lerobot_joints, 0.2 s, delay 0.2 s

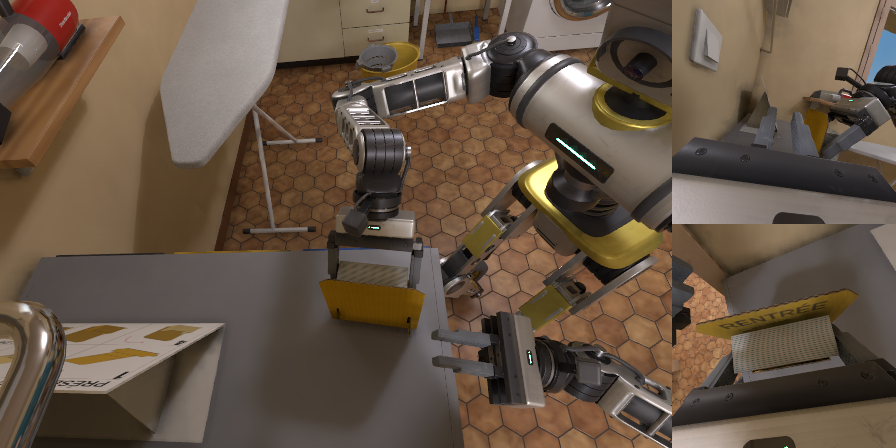R joints 76 27 -58 107 -108 82 19, 476 5 1020, 36 50 -79, 81 -59 0, 110. L joints 40 69 -63 136 -65 -38 -55, 448 140 1062, 80 -50 34, -54 -84 3, 22. Torso joints 351. Base. Camera 572 202 1552, -15 -52 -84, -89 45 -11
{"right_j1.pos": 76.5, "right_j2.pos": 26.7, "right_j3.pos": -58.0, "right_j4.pos": 107.0, "right_j5.pos": -108.1, "right_j6.pos": 82.1, "right_j7.pos": 19.4, "right_grip.pos": 100, "left_j1.pos": 39.8, "left_j2.pos": 68.6, "left_j3.pos": -63.3, "left_j4.pos": 135.5, "left_j5.pos": -64.5, "left_j6.pos": -38.2, "left_j7.pos": -55.5, "left_grip.pos": 20, "t1.pos": 350.6, "forward.pos": 0.0, "left.pos": 0.0, "turn_left.pos": 0.0}

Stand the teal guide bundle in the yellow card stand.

{"right_j1.pos": 77.2, "right_j2.pos": 27.0, "right_j3.pos": -57.4, "right_j4.pos": 107.3, "right_j5.pos": -107.2, "right_j6.pos": 82.9, "right_j7.pos": 19.5, "right_grip.pos": 100, "left_j1.pos": 39.8, "left_j2.pos": 68.6, "left_j3.pos": -63.3, "left_j4.pos": 135.6, "left_j5.pos": -64.5, "left_j6.pos": -38.2, "left_j7.pos": -55.5, "left_grip.pos": 20, "t1.pos": 350.6, "forward.pos": 0.0, "left.pos": 0.0, "turn_left.pos": 0.0}
